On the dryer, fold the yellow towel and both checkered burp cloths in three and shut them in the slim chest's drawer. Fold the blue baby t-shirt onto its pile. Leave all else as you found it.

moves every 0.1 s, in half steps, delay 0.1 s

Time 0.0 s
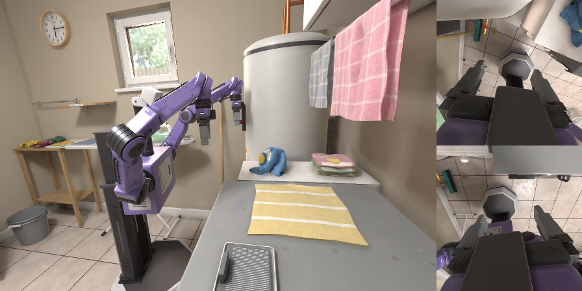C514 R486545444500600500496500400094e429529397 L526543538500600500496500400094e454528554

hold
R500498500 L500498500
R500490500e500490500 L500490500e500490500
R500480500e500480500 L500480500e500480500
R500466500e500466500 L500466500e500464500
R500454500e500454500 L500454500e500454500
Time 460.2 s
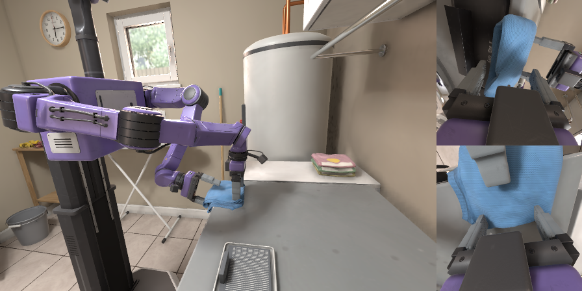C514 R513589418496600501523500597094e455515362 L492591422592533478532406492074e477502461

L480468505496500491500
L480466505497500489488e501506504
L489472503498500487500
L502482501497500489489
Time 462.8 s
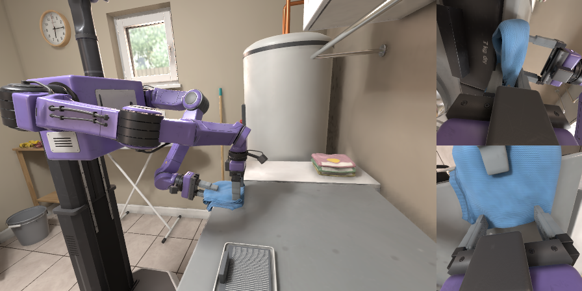C514 R513589418496600501523500597094e455514362 L493590422594524478524403495023e477506463

L500500500500500500496
hold
L502500501500500500496
hold
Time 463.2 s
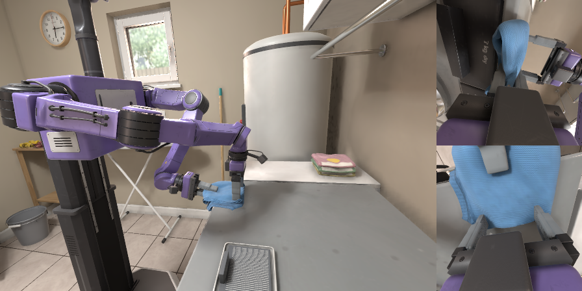C514 R513589418496600501523500597094e455514362 L493590422594524478524403495016e477506463

L502500501500500500496
hold
L502500499500500500497
hold
L502500499500500500497
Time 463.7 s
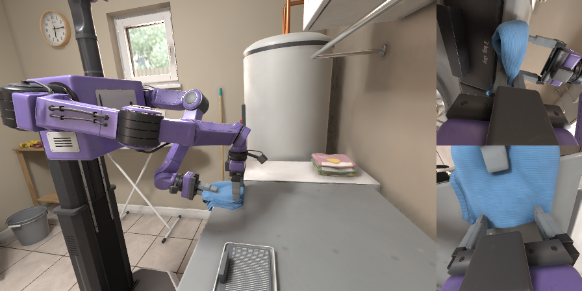C514 R513589418496600501523500597094e455514362 L493590422594525478524403495011e477506463

hold
L502500499500500500497
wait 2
R500482500
R501462498
R501436496499502498500
R498420491499504496500e502460471 L502498501501500502500
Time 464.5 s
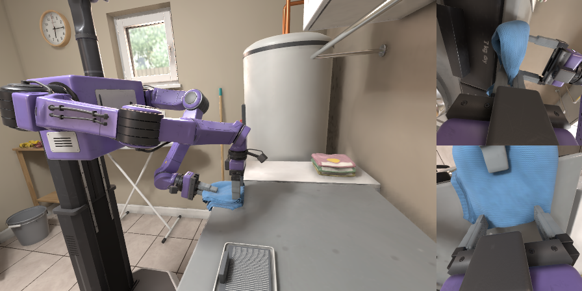C514 R513586418496600501523500597094e455512361 L493590422594525478524403494011e477506462

R498416472498512491500e494456448 L504492501503500511500
R495420453499520489500 L504484499505500518500
R493430423498526485500 L506472500505500524500
R489436401497530482500 L506460500506500529500
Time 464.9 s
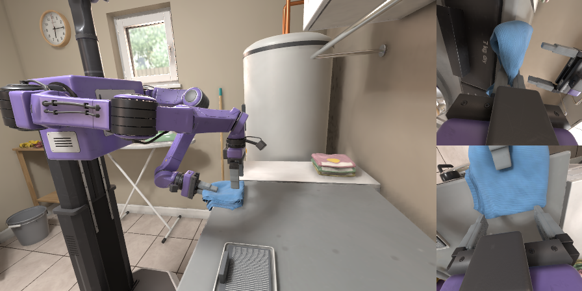C514 R513573412502600501530499595094e454505352 L494589422592532478531405493011e478501463

R486444390497530482500e456460394 L508450500508498531500e508404536
R482450389497532480500e447466395 L506444500507498533500e507398548
R481454393502532478500e440476397 L510436503506498535500e504392564
R480460398505534474500e431478399 L515428506505498541500e497386580
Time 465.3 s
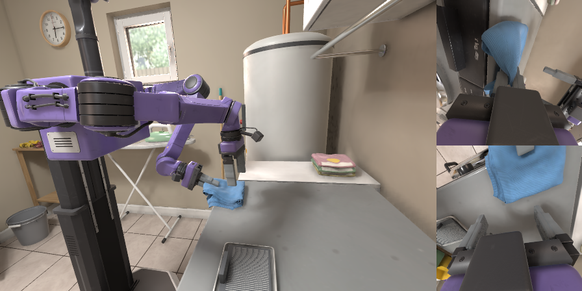C514 R511565396513599499545496589094e447499336 L495581422586547481546412490011e479486469

R478464402506534473500e425484401 L521418508506496543500e492382600
R477466406508534473500e420488410 L524412509506496545500e484388612
R477470414508534471500e421494419 L526412512505496547497e477402616
R480474425508532471500 L526418512503494547500e474420611
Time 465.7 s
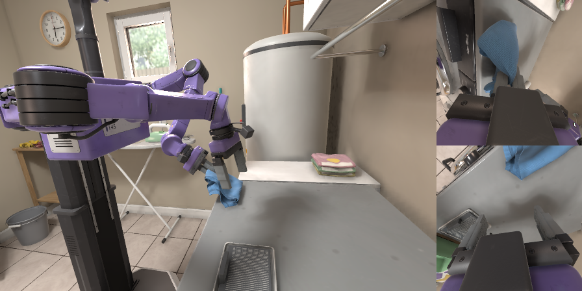C514 R508560383525597499557486581094e436497322 L498570424576564484563423489011e477469484

R483480443510530474500 L525432514500490544500
R487486459511526476500 L525448514495484540500
R490490470512524479500 L527462516490476535500
R492494477514520479500 L526470518487470530500
